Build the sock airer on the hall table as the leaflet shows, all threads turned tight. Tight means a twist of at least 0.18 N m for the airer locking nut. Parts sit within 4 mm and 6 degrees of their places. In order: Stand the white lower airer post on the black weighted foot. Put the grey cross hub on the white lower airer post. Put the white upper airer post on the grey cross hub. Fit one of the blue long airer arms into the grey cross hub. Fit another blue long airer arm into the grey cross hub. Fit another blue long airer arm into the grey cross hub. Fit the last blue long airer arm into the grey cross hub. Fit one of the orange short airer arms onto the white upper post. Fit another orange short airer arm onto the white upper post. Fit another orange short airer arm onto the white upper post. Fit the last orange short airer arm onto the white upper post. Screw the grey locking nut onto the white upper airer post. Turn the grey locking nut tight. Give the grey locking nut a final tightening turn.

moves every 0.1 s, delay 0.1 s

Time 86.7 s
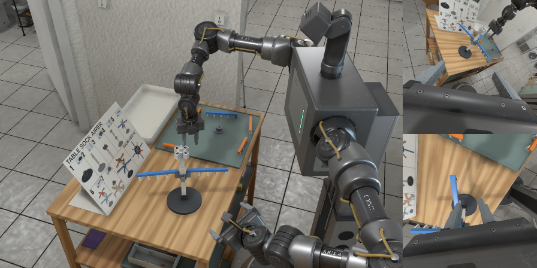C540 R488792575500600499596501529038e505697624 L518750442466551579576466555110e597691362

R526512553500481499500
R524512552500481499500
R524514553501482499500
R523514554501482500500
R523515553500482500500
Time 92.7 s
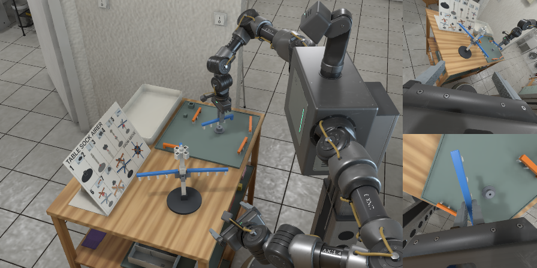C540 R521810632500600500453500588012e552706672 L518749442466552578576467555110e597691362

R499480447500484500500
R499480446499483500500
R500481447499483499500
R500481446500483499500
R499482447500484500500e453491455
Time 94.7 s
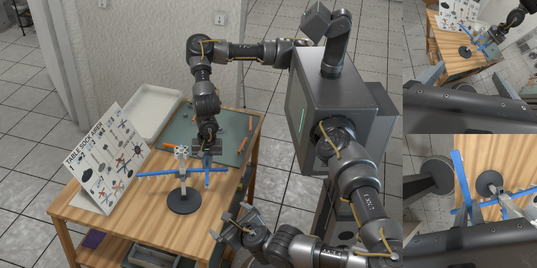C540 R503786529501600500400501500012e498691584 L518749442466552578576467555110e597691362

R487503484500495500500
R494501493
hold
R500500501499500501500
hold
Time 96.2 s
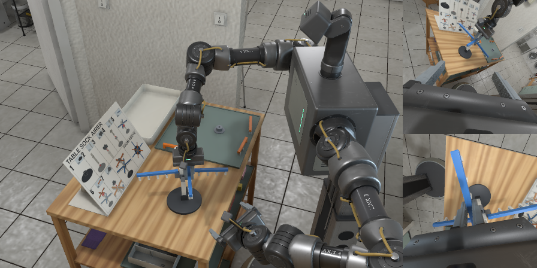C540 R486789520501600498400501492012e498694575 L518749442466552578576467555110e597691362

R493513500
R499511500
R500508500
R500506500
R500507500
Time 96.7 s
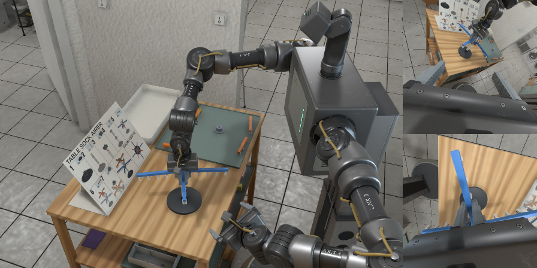C540 R481796520500600497400500492012e498699574 L518749442466552578576467555110e597691362

R500507500
R500507500
R500508500
R500510500
R500508500
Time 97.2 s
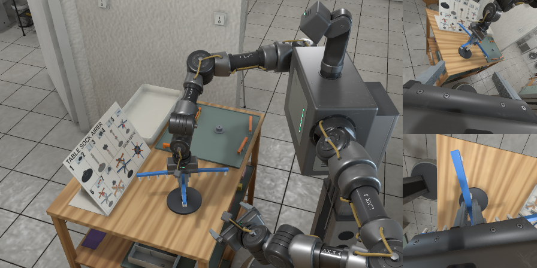C540 R481799520500600497400500492012e498701573 L518749442466552578576467555110e597691362

R501506500
hold
hold
hold
hold
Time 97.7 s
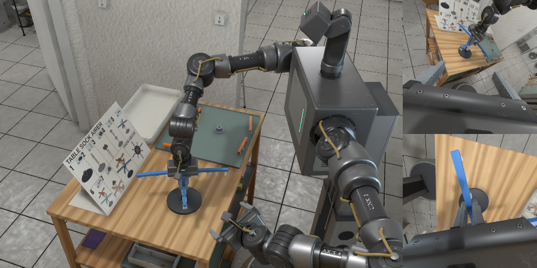C540 R481802520500600497400500492012e499703572 L518749442466552578576467555110e597691362

hold
R500500500500500499526
hold
hold
hold
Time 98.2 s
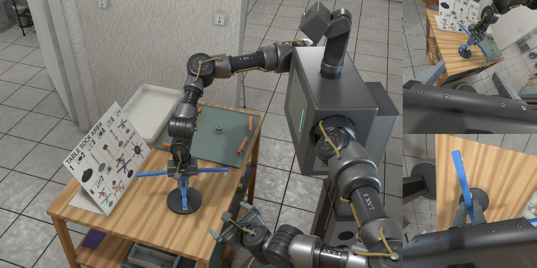C540 R481802520501600497400501492023e499703572 L518749442466552578576467555110e597691362

hold
hold
hold
hold
hold
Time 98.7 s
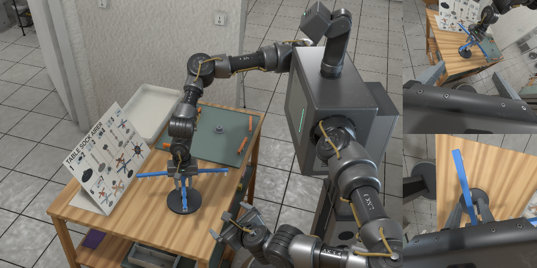C540 R481802520501600497400501492038e499703572 L518749442466552578576467555110e597691362

R500494501
R500486501
R504473501
R510462501
R519454502
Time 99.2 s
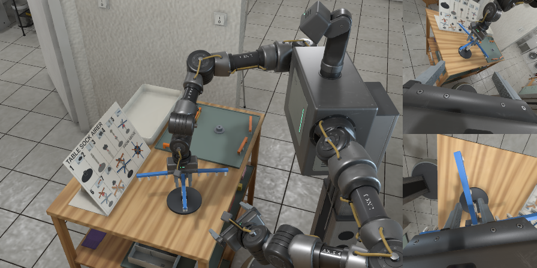C540 R482797520501600497400501492038e498700573 L518749442466552578576467555110e597691362

R527456506
R534470518499501500500
R537488531498502500500
R537504541498502499500e500502545
R535514543498502499500e502507542
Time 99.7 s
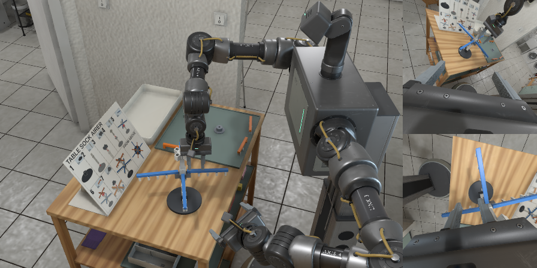C540 R496780526500600496400499493038e498688586 L518750442466551579576466555110e597691362

R533520543498503499500e503515543 Le500499500
R532522542498503499500e505519543
R530523542498503499500
R529525542498502499500
R528526542497502500500
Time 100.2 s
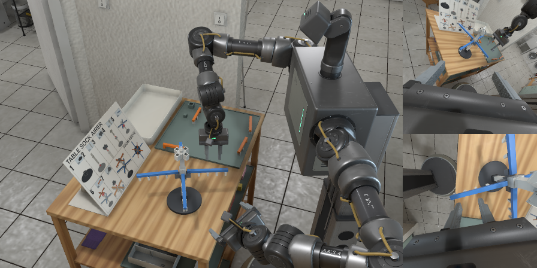C540 R512789548500600492400500497038e500695607 L518749442466552578576467555110e597690362

R528526543497502500500
R527526543497503500500
R526525542497504500500
R526524542497504500500
R525524543496505500500
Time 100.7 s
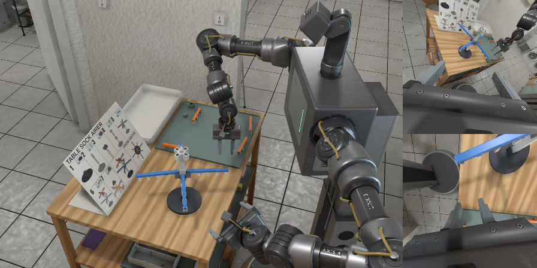C540 R525802569500599486400500502038e510709632 L518749442466552578576467555110e597690362

R524523544495505500500e557518563
R523522545494506500500e566511562
R523520545493507501500e573504558
R522519544493508501500e577501552
R521519544492508501500e576495543
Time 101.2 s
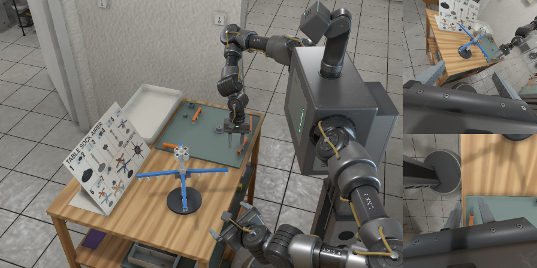C540 R537813591498597478401501512038e539717662 L518749442466552578576467555110e597690362

R519517544491509502500e570489532
R517516545490510503500
R516514545490511503500
R514512544490511504500
R512510541490511504500
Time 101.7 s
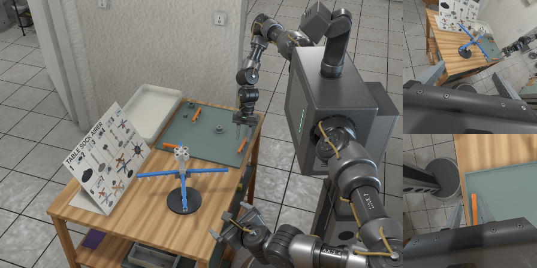C540 R547822613490593464404501528038e572712678 L518749442466552578576467555110e597690362

R509507530492508503500
R505504519495505502500
R501502508497503501500
R500501503499501501500
hold
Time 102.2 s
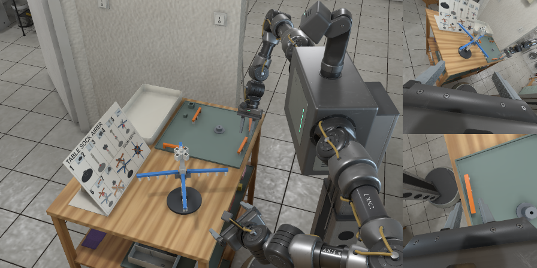C540 R550825627481588456408500539038e583708680 L518749442466552578576467555110e597690362

hold
hold
R500503498
R499508497
R497516494
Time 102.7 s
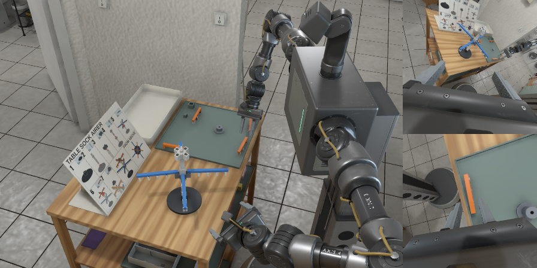C540 R551826626481587455408500539038e583709680 L518749442466552578576467555110e597690362

R496521492
R496523492
R497522494500501500500
R498517495
R499511496
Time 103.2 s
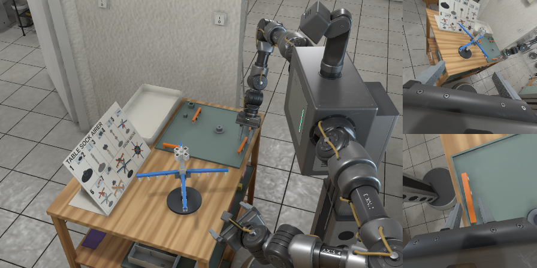C540 R549836623481587455408500540038e575717677 L518749442466552578576467555110e597690362

hold
hold
R500500500
hold
hold
R500500500500500500462
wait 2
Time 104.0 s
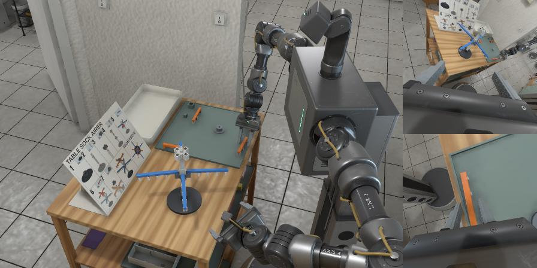C540 R549839622480587455408500540038e573720676 L518749442466552578576467555110e597690362

hold
hold
hold
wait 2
R500493500
R498486499
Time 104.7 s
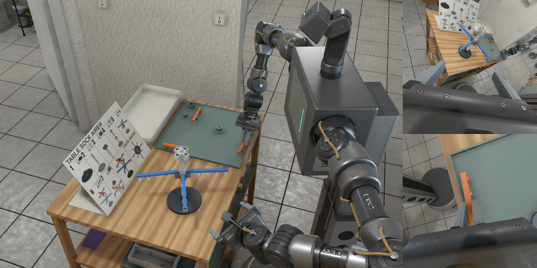C540 R549839622480587456408500540012e573720676 L518749442466552578576467555110e597690362

R490478493
R480473485
R470470476
R465471469
R467472463
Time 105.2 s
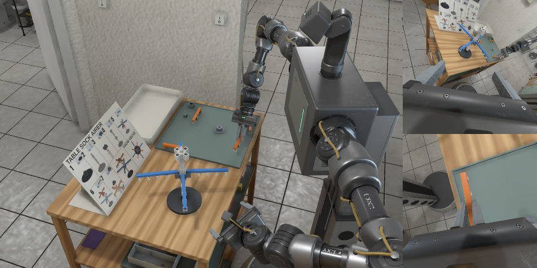C540 R542828617480587456408500540012e574714678 L518749442466552578576467555110e597690362

R471471460
R475471459500501500500
R477470457
R478470456500501500500
R478470456500501500500
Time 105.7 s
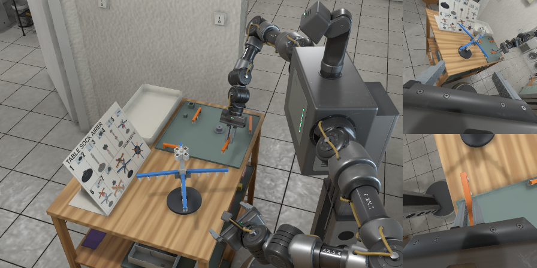C540 R528813597480587456409500541012e563715675 L518749442466552578576467555110e597690362

R479470456
R480470456500501500500e451495476
R480470455e447492470
R481470455500501500500
R481470454500501499500
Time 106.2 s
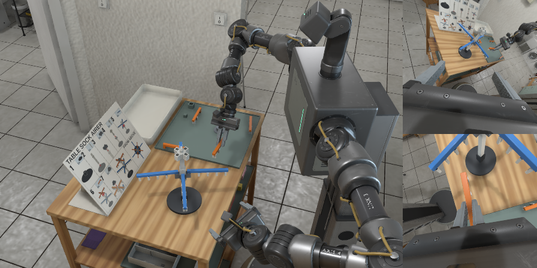C540 R517798575479587456409499543012e541714664 L518749442466552578576467555110e597690362

R481470455500502500500
R481470455
R481470455500502500500
R481471456e461471451
R480470457500502500500e467467451
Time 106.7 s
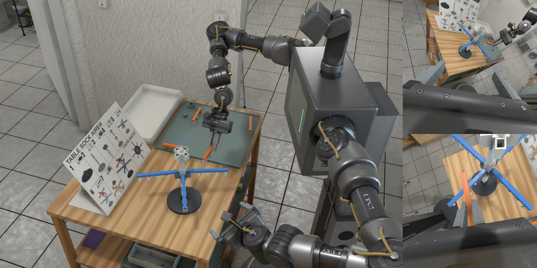C540 R508783553478587457411500545012e517706643 L518749442466552578576467555110e597690362

R479470458500503500500
R478471459500504500500
R476472460500505500500
R474474463500507501500
R471480473500510501500
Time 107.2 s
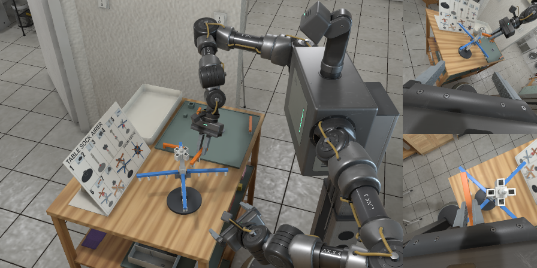C540 R497769531476588458413500550012e503691619 L518749442466552578576467555110e597690362

R470488485500512500500
R477496498499511500500
R487502506499508500500
R495503507
hold
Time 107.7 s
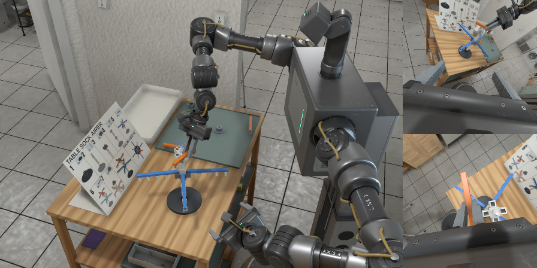C540 R485763525469587462423500564012e501686610 L518750442466552578576466555110e597690362

hold
hold
hold
hold
R496500502
